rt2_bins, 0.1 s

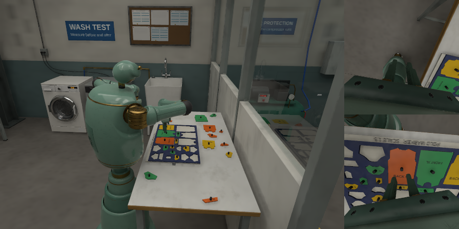R 379 71 97, 0 -1 -100, 29 96 0, 26. L 291 447 125, 0 1 -100, 82 -57 -1, 26. Base. Camera -300 -1187 827, 47 79 -39, 86 -50 1

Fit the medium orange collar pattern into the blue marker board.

0 128 128 128 128 128 128 195 128 128 128 128 128 128 194 128 128 128
